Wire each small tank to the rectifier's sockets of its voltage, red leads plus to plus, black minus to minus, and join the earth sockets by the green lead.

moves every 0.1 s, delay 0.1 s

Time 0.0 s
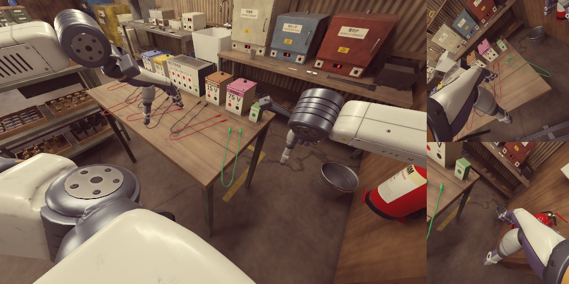C546 R561590330500600500566500575096t515488623i521606624m504606625r487607622l472604602e605533254 L465566346500600500434500425096t515512623i521394624m504394625r487393622l472396602e381526280 E541545

hold
B500501499
B500505498
B500511496
B500518493
B499523491
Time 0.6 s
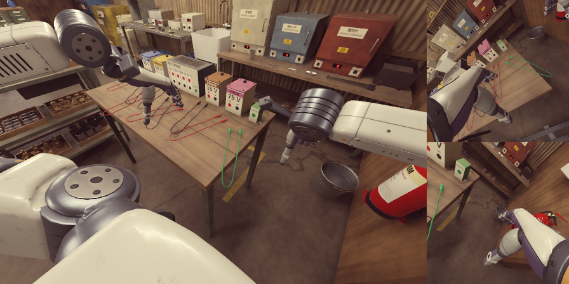C545 R560590330500600500566500575096t515488623i521606624m504606625r487607622l472604602e603533255 L465565346500600500434500425096t515512623i521394624m504394625r487393622l472396602e380526282 E541545

B499528489
B499533487
B498538484
B497543482
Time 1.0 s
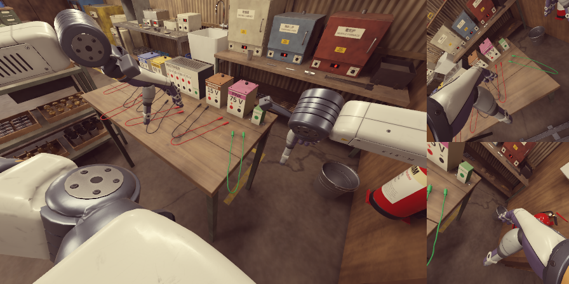C545 R560590330500600500566500575096t515488623i521606624m504606625r487607622l472604602e603533255 L465565346500600500434500425096t515512623i521394624m504394625r487393622l472396602e380526282 E541545

B497548481
B496553479
B494556478
B493559476
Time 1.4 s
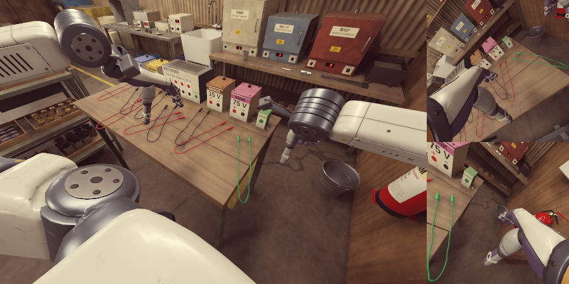C546 R561590330500600500566500575096t515488623i521606624m504606625r487607622l472604602e602533255 L465566346500600500434500425096t515512623i521394624m504394625r487393622l472396602e379526283 E541545

B492563475
B490565474
B488568473
B487570472
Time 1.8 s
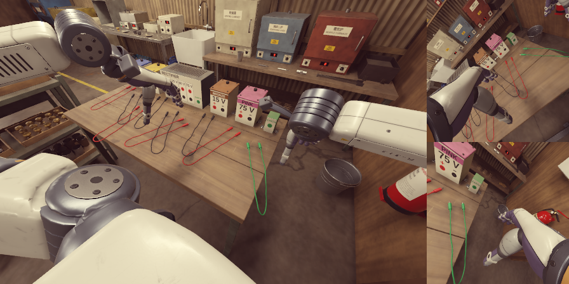C546 R560590330500600500566500575096t515488623i521606624m504606625r487607622l472604602e601533255 L465566346500600500434500425096t515512623i521394624m504394625r487393622l472396602e378526283 E541545

B485572471
B483573471
B481572471
B480572471
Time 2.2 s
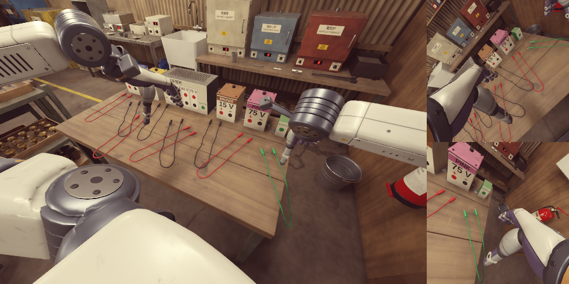C546 R561590330500600500566500575096t515488623i521606624m504606625r487607622l472604602e601533254 L465566346500600500434500425096t515512623i521394624m504394625r487393622l472396602e378526283 E541545

B479572471
B477571471
B475568471
B475566472
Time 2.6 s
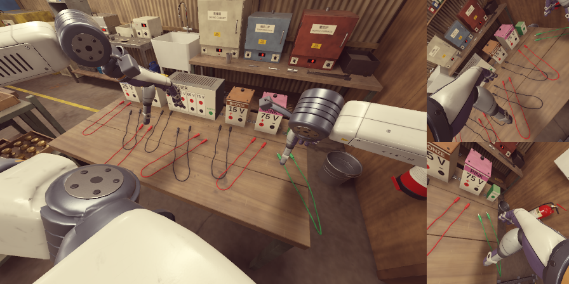C546 R561590330500600500566500575096t515488623i521606624m504606625r487607622l472604602e601533254 L465566346500600500434500425096t515512623i521394624m504394625r487393622l472396602e379526282 E541545

B475564473
B474560474
B474556475
B475554476
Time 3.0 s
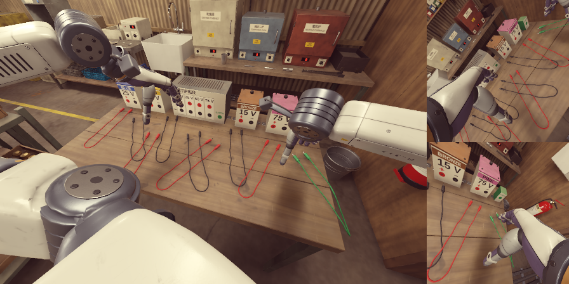C546 R561590330500600500566500575096t515488623i521606624m504606625r487607622l472604602e602533253 L465566346500600500434500425096t515512623i521394624m504394625r487393622l472396602e379526282 E541545

B475551478
B476546480
B478541481
B480536483
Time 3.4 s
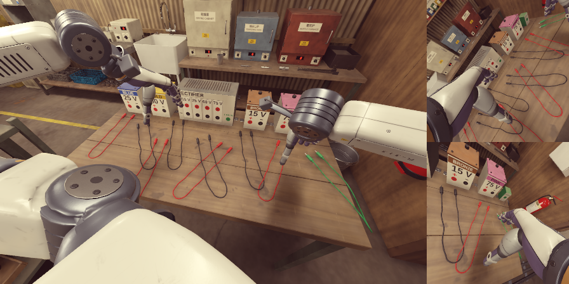C546 R561590330500600500566500575096t515488623i521606624m504606625r487607622l472604602e603533253 L465566346500600500434500425096t515512623i521394624m504394625r487393622l472396602e380526281 E541545

B481532485
B483528487
B486524489
B489518491
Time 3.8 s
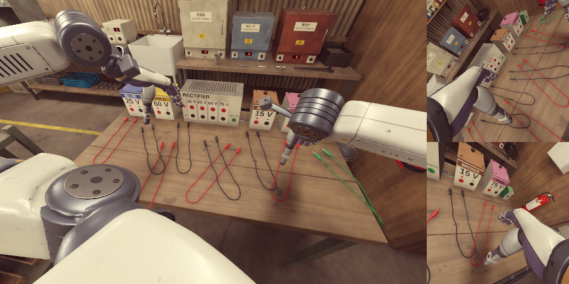C546 R561590330500600500566500575096t515488623i521606624m504606625r487607622l472604602e604533254 L465566346500600500434500425096t515512623i521394624m504394625r487393622l472396602e381526281 E541545

B491513494
B494509496
hold
hold
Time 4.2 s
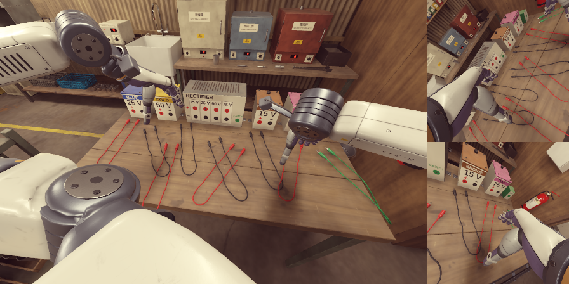C546 R561590330500600500566500575096t515488623i521606624m504606625r487607622l472604602e605533254 L465566346500600500434500425096t515512623i521394624m504394625r487393622l472396602e382526280 E541545

hold
hold
hold
hold
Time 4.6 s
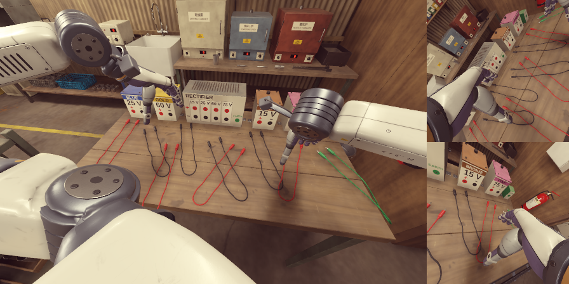C546 R561590330500600500566500575096t515488623i521606624m504606625r487607622l472604602e604533254 L465566346500600500434500425096t515512623i521394624m504394625r487393622l472396602e381526280 E541545

hold
hold
hold
E498497
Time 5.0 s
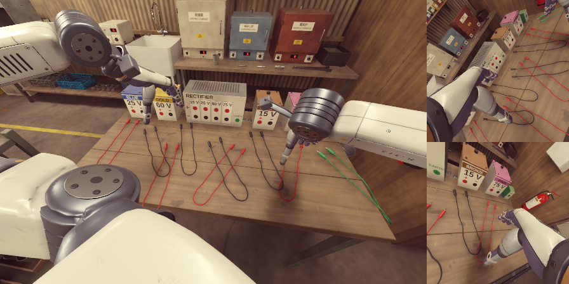C546 R561590330500600500566500575096t515488623i521606624m504606625r487607622l472604602e605533254 L465566346500600500434500425096t515512623i521394624m504394625r487393622l472396602e381526280 E541545

E493489
E488482
E489483
hold
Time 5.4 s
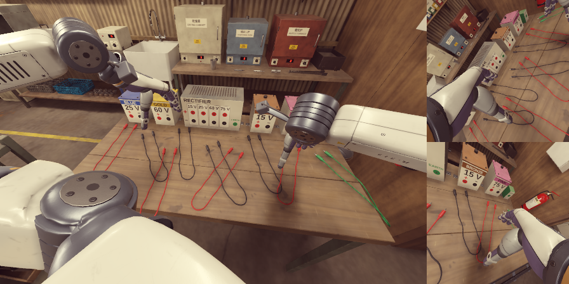C543 R558591332500600500564500577096t515488623i521606624m504606625r487607622l472604602e604534257 L461567344500600500436500423096t515512623i521394624m504394625r487393622l472396602e380527276 E540543

hold
hold
hold
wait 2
R501496493t500503501i500497501m500496500r500497500l500498501
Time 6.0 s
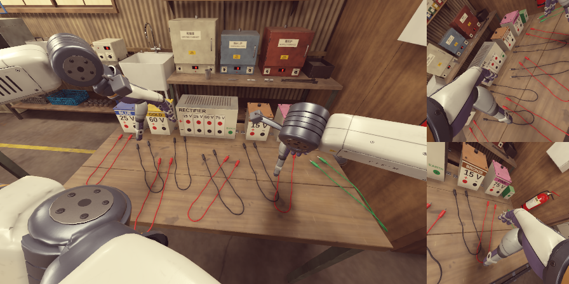C541 R556592332500600500562500578096t515488623i521606624m504606625r487607622l472604602e603534258 L459567343500600500438500422096t515512623i521394624m504394625r487393622l472396602e379528274 E539541

R505492485501501500500t500512501i500488501m500488500r500488500l500491505
R515487475503506501500m500488500r500488500l500492504
R527485469506512503500t500512500i500489500m500488500r500489500l501493503
R538483467507515504500t500511500i500489500m500488500r500488500l501489503
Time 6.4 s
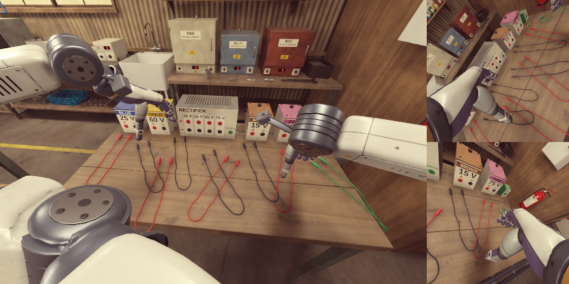C541 R561588324498600504568498573077t515501624i521593625m504593625r488594622l473594607e610532251 L459567343500600500438500422096t515512623i521394624m504394625r487393622l472396602e379528274 E539541

R545482466508516504500t500513500i500488500m500488500r500488500l500487502
R547482467508516503500t500513500i500489500m500488500r500488500l499489500
R548482466509517503500t500511500i500489500m500488500r500488500
R548482466509518504500t500510500i500488500m500488500r500488500l500492499
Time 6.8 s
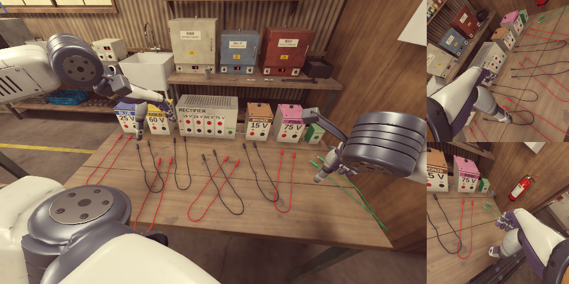C541 R579580311496598517583494556047t515516624i521578626m504578625r488578622l473579609e621531232 L459567343500600500438500422096t515512623i521394624m504394625r487393622l472396602e379528274 E539541

R548483466509518504500t500509500i500487500m500488500r500488500l500489500
R548483466508518504500t500510500i500494500m500495500r500495500l500495500
R547483467508517504500t500503500i500496500m500496500r500496500l500495500
R547483467509517504500t500504500m500498500r500498500
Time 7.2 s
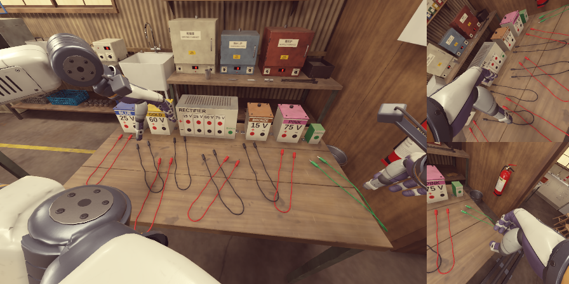C541 R598573298496595530594494533026t515526625i521567626m504568625r488568622l472570609e629533211 L459567343500600500438500422096t515512623i521394624m504394625r487393622l472396602e379528274 E539541

R547483467509517503500t500503499i500496499
R547483466509518503500t501509498i500494499m500497499
R546483467509518504500t500501500i500500499m500499500e499506453
R545484469508517504500i500502501
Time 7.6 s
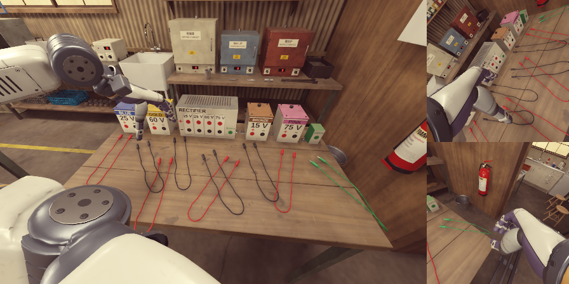C541 R617567286500590543600496509017t516532623i521562625m504564625r488566622l472568609e631536190 L459567343500600500438500422096t515512623i521394624m504394625r487393622l472396602e379528274 E539541

R541485471508515503500i500503501m500501500
R531489478506512502500
R521492485504508501500
R511495493502504501500
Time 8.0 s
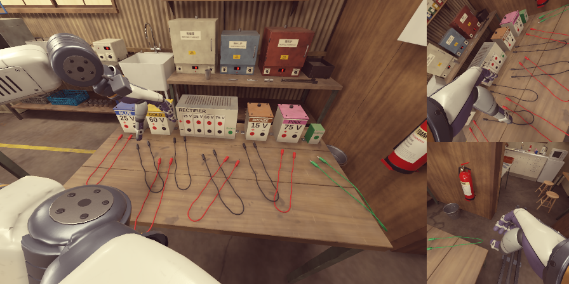C541 R630562277504586550600500492022t515529624i521565626m504565625r488566622l472568609e629539178 L459567343500600500438500422096t515512623i521394624m504394625r487393622l472396602e379528274 E539541

hold
hold
hold
Lm500501500
Li498500500m500515500r500508501l500501501
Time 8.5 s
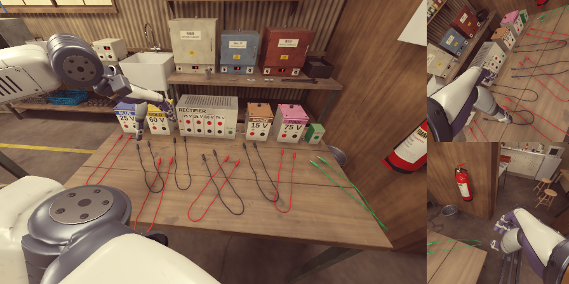C541 R631561276504586551600500491022t515529624i521565626m504565625r488566622l472568609e629540177 L459567343500600500438500422096t515512623i521394624m504394625r487393622l472396602e379528274 E539541

Li496500500m500547485r500538496l502520507
Li495500500m501555465r502563471l505552498
Lm502541453r502553451l507562471
Li498500500m502517465r502525452l505540452
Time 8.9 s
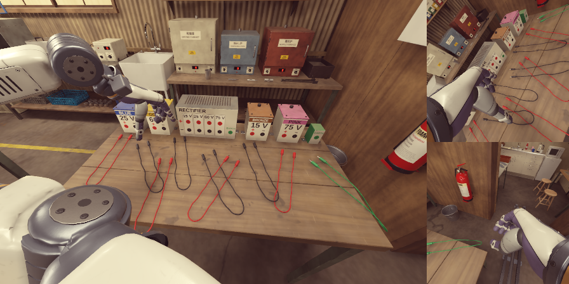C541 R631561276504586551600500491022t515529624i521565626m504565625r488566622l472568609e629540177 L459567343500600500438500422073t515512623i516396624m505452591r489456594l477449599e379528274 E539541

Lr501504473l502513464
Ll500500483
hold
Lm500500499r500500499l500499497
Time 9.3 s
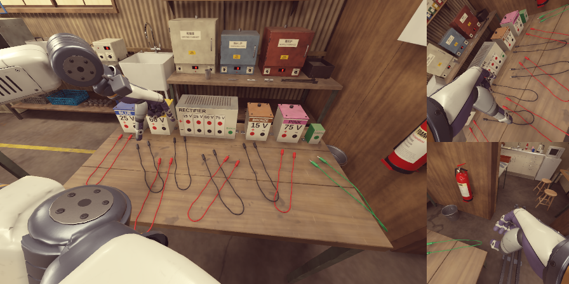C541 R631561276504586551600500491022t515529624i521565626m504565625r488566622l472568609e629540177 L459567343500600500438500422072t515512623i515395624m506457575r490460567l478462561e379528274 E539541

L501500503501500499500l501499499
L503500507503501498500
L506501513505502497500
L510501518506503496500e499509515
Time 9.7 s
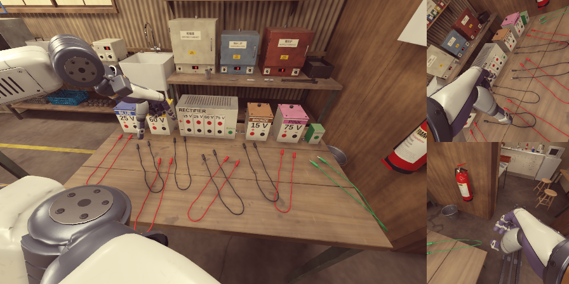C541 R631561276504586551600500491022t515529624i521565626m504565625r488566622l472568609e629540177 L461567346502600504437504423072t515512623i515394624m506457574r490460566l479461560e379529275 E539541

L513501523508504494500e498514518
L517501528511505493500e499515521
L520500531513505492500e500517524
L525499533515507491500e501518527
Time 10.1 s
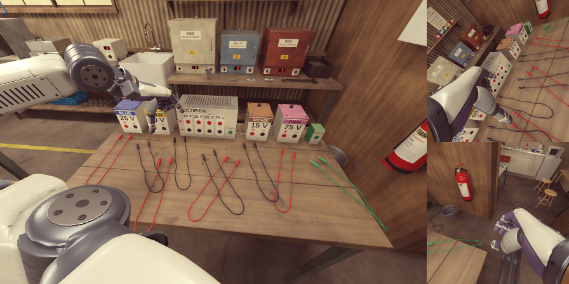C541 R631561276504586551600500491022t515529624i521565626m504565625r488566622l472568609e629540177 L467567357512598516433520428072t515512623i515394624m506457574r490460566l479461560e379535284 E539541

L529497533517508491500e503519529
L532493534520509490500e505520530
L534486532522509490500e506521530
L535478530525510489500e509519530
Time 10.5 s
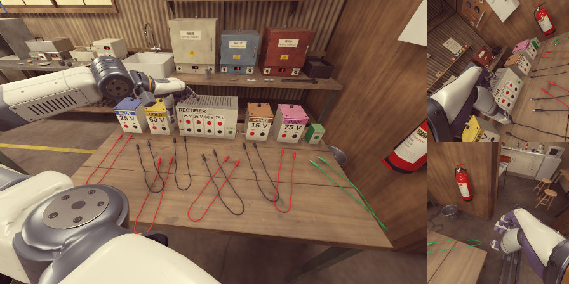C541 R631561276504586551600500491022t515529624i521565626m504565625r488566622l472568609e629540177 L480564371527588538430545445072t515512623i515394624m506457574r490460566l479461560e380542295 E539541

L538472526527512489500e511518531
L541469520528513490500e512519532
L544467513529515490500e516518534
L549465504531518491500
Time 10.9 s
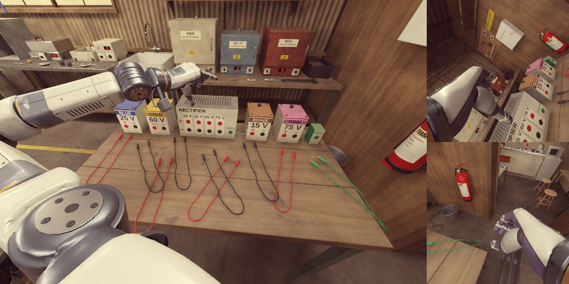C541 R631561276504586551600500491022t515529624i521565626m504565625r488566622l472568609e629540177 L497551380547564560431570480072t515512623i515394624m506457574r490460566l479461560e386550308 E539541

L551467494532520493500
L554471484533523494500
L555476473533525496500
L555483464534527499500
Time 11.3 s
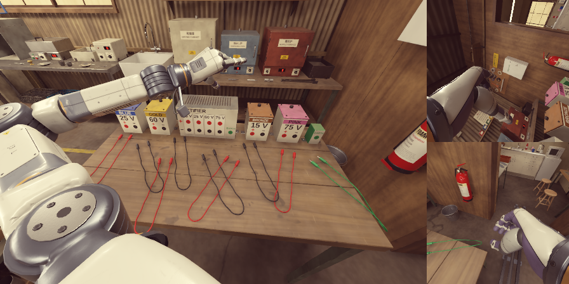C541 R631561276504586551600500491022t515529624i521565626m504565625r488566622l472568609e629540177 L519539375571531563439572532072t515512623i515394624m506457574r490460566l479461560e395553323 E539541

L553492455534529502500
Re500500499 L550503449535531506500e535494532
L545514446535532509500e537488529
L540525446536532512500e538484527
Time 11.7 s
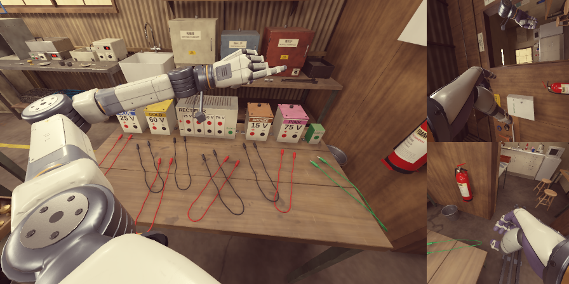C541 R631561276504586550600500491022t515529624i521565626m504565625r488566622l472568609e629540177 L540538354591512539460541582072t515512623i515394624m506457574r490460566l479461560e409552335 E539541

L532536451535531515500
L524544458535530519500
L515550468535528522500
L508554479536525525500
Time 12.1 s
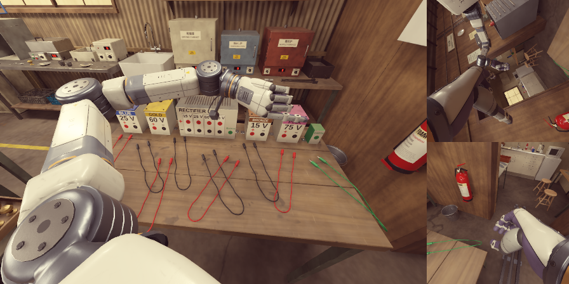C541 R631561276504586550600500491022t515529624i521565626m504565625r488566622l472568609e629540177 L550555336597524507495490599072t515512623i515394624m506457574r490460566l479461560e424545344 E539541

L501554491536523526500
L494553498538525528500e539468507
L485551501540530530500e543464504
L476545505541534532500e543459499
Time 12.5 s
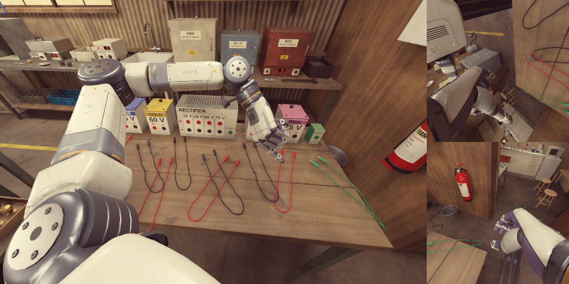C541 R631561276504586550600500491022t515529624i521565626m504565625r488566622l472568609e629539177 L548577333582557496540449576072t515512623i515394624m506457574r490460566l479461560e440534347 E539541

L470534512540534532500e541459494
L467521522537531532500e538460490
L467509531534526533500e534463488
L468499537532520532500e532466486
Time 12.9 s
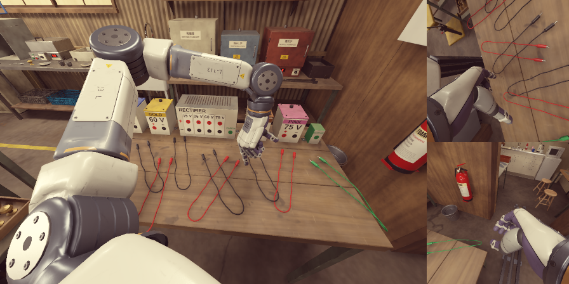C541 R631561276504586551600500491022t515529624i521565626m504565625r488566622l472568609e629539177 L534588342549587505585451521072t515512623i515394624m506457574r490460566l479461560e454519344 E539541

L472490539529514528500e526472486
L476485537525509524500e521477487
L480482533522506521500
L485481527519504517500
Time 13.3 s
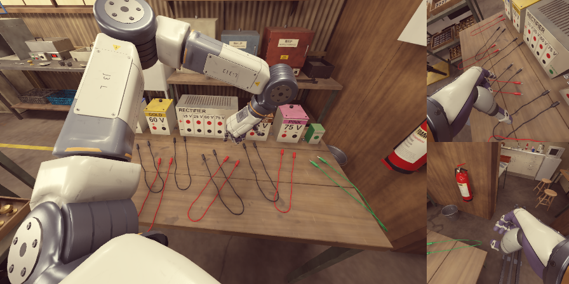C541 R631561276504586551600500491022t515529624i521565626m504565625r488566622l472568609e629540177 L523583358520592532598481494072t515512623i515394624m506457574r490460566l479461560e463509339 E539541

L488482521516502514500
L491485516513501511500
L494489511509501508500
L497493506505501504500
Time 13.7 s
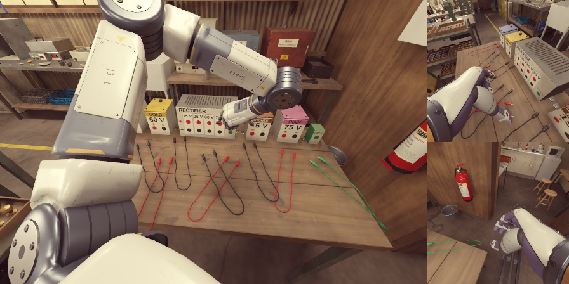C541 R631561276504586551600500491022t515529624i521565626m504565625r488566622l472568609e629540177 L518577365506587549599499490072t515512623i515394624m506457574r490460566l479461560e467505336 E539541

hold
hold
hold
L503508503500499500500t500495501i500505501
L506516507500498500500t500488501i500511501
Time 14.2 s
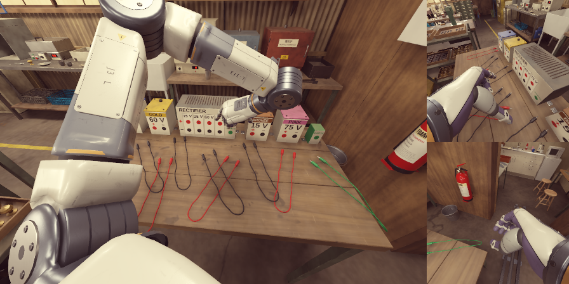C541 R631561276504586551600500491022t515529624i521565626m504565625r488566622l472568609e629540177 L518576366506586550599500489071t515512623i515395624m506457574r490460566l479461560e468505336 E539541

L512529512500497500500t500487501i500514501
L516538517500496500500t500489498i500514493
L520546520500495500500t500490492i500513486
L521549522500495500500t500487484i500512483
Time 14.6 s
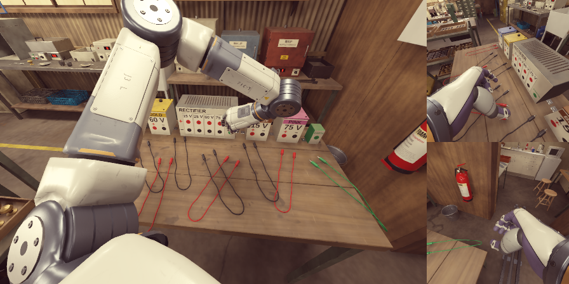C541 R631561276504586551600500491022t515529624i521565626m504565625r488566622l472568609e629540177 L523588371503586551600500494046t515496623i515414621m506457574r490460566l479461560e477514340 E539541

L521551522500495500500t501490485i501510489
L521551522500495500500t501489490i501510496
L521551521500495500500t501489496i501511500e529548506
L521550521500495500500t501490498i501505500e529551503
